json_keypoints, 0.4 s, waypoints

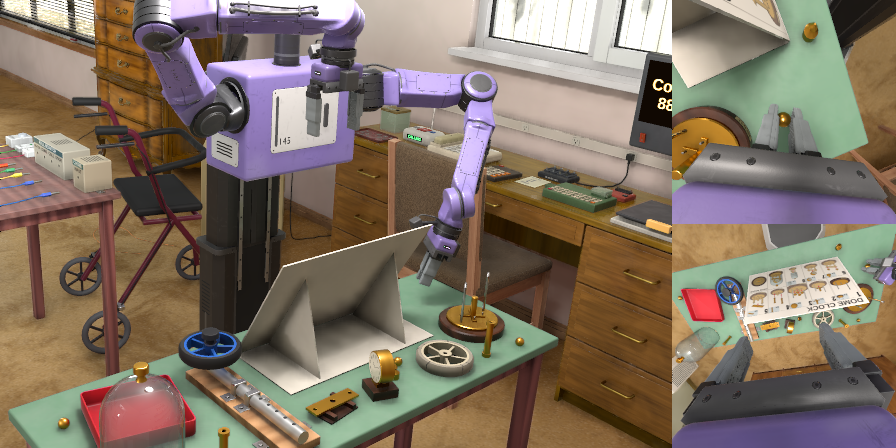R 396 -151 508, 0 0 -100, 0 100 0, 94. L 357 218 72, -17 -26 -95, -83 56 0, 19. Base. Camera 1535 -1184 884, -69 64 -35, 66 75 6
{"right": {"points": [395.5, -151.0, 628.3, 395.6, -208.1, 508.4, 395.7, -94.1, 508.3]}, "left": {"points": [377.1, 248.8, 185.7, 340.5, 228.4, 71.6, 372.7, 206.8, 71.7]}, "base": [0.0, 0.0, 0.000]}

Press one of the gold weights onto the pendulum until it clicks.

{"right": {"points": [395.9, -151.4, 628.2, 396.0, -208.5, 508.2, 396.1, -94.5, 508.1]}, "left": {"points": [484.3, 248.6, 218.8, 452.6, 225.3, 105.0, 468.3, 212.9, 104.9]}, "base": [0.1, 0.0, 0.000]}
